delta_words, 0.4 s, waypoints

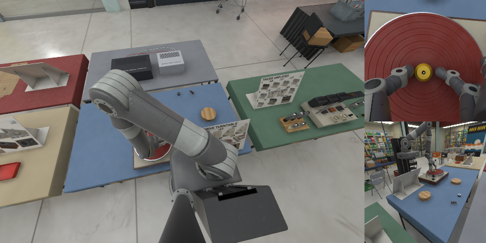R -223 889 294, -11 87 48, 97 0 23, 42, tips 0 -35 176, 30 108 169, 0 31 178, -30 110 169. Base. Head -10 63. Camera 1027, 0 89 45, 100 0 0

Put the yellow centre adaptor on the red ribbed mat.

R right 1 up 6 near 2 tipleft 1 open 2t500500500i500516488m500503500r500516487 B500500500
